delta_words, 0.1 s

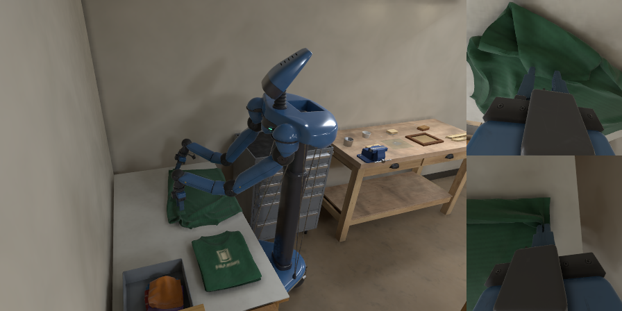R -386 1172 1942, -36 93 1, -29 -12 95, 2. L -289 1158 1467, 0 100 1, -48 0 88, 36. Base. Camera 1206, 1 48 88, 100 -3 0

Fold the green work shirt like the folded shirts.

R right 0 open 1 L down 7
